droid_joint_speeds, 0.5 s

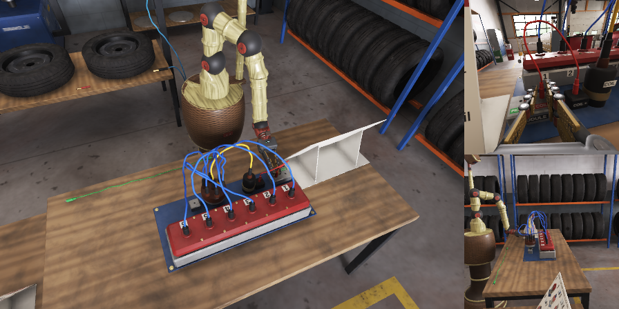R joints -20 1 92 78 -143 72 -4, 607 47 61, 95 -25 -19, -26 -96 -2, 19. Torso joints 222. Base. Camera 1192 -509 1059, -58 32 -75, 46 89 1

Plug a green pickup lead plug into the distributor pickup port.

[-0.51, -0.34, -0.20, 0.51, 0.82, -0.15, -0.12, 0.85, 0.000, 0.000, 0.000, 0.000]
